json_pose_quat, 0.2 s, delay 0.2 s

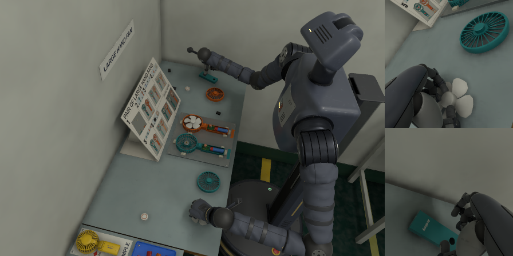R 389 -605 53, -1 -2 -100, -49 -87 2, 29, tips 16 16 107, 16 78 108, 6 43 74, -10 40 66, -21 39 60. L 378 259 2, 3 -2 -100, -71 71 -3, 12, tips 17 -27 106, 18 -66 107, 6 -44 72, -10 -40 64, -21 -39 58. Base. Camera 439 779 1169, 1 -64 -76, -100 -8 6
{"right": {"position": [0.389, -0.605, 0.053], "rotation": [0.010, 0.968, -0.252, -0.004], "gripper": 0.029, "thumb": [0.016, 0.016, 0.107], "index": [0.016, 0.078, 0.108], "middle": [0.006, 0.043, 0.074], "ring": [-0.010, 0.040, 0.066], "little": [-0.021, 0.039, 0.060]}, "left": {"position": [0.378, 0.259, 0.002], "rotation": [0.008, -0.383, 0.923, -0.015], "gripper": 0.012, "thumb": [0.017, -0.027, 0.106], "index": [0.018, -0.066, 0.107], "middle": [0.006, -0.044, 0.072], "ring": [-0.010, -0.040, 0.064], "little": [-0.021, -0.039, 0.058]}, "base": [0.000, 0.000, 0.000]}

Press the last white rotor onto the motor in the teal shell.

{"left": {"position": [0.386, 0.235, 0.028], "rotation": [0.007, -0.391, 0.920, -0.015], "gripper": 0.000, "thumb": [0.019, -0.043, 0.100], "index": [0.021, -0.048, 0.099], "middle": [0.006, -0.044, 0.068], "ring": [-0.010, -0.040, 0.060], "little": [-0.020, -0.040, 0.055]}}
